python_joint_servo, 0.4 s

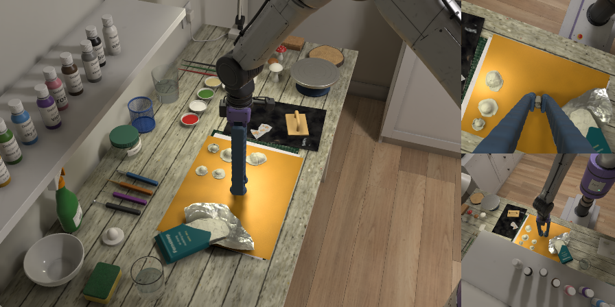R joints 21 50 97 0 33 -34, 719 -264 56, 0 0 -100, -23 97 0, 14. Torso joints 206. Camera 420 634 1131, 24 -66 -71, -94 -33 -1
arm.servo_j([0.366, 0.875, 1.696, -0.001, 0.568, -0.594])
arm.gripper.move(0.014)
torso.move(0.206)

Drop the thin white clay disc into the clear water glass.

arm.servo_j([0.369, 0.861, 1.691, 0.009, 0.592, -0.607])
arm.gripper.move(0.016)
